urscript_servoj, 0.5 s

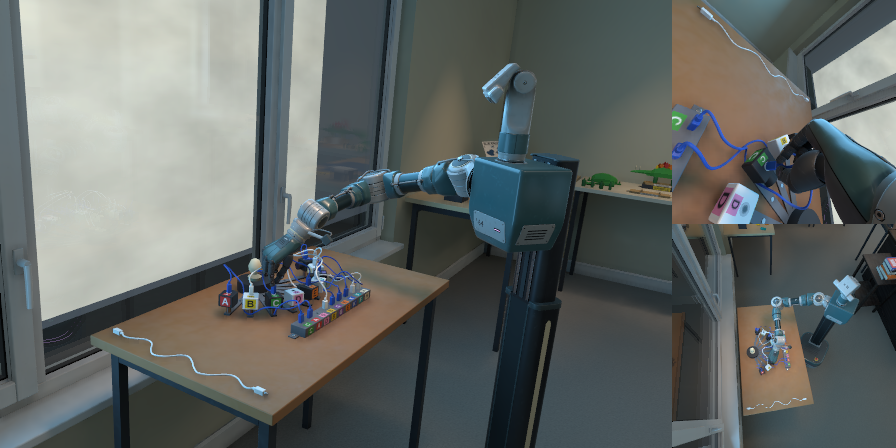R joints 55 62 -68 99 47 -53 24, 591 -283 105, 7 -20 -98, 95 30 1, 0, tips 11 38 123, 17 53 126, 7 43 69, -10 40 61, -21 40 55. Torso joints 733. Base. Camera 1036 1227 714, -37 -89 -26, -93 36 7
servoj([0.9680, 1.0757, -1.1847, 1.7333, 0.8181, -0.9219, 0.4167])
rq_move(255)
set_thumb([0.011, 0.038, 0.123])
set_index([0.017, 0.053, 0.126])
set_middle([0.007, 0.043, 0.069])
set_ring([-0.010, 0.040, 0.061])
set_little([-0.021, 0.040, 0.055])
set_torso([0.733])
set_base([0.000, 0.000, 0.0000])

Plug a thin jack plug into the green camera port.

servoj([0.9560, 1.0720, -1.1911, 1.7143, 0.8167, -0.9089, 0.4101])
set_thumb([0.015, 0.040, 0.123])
set_index([0.017, 0.051, 0.124])
set_middle([0.007, 0.044, 0.067])
set_ring([-0.010, 0.042, 0.060])
set_little([-0.021, 0.040, 0.054])
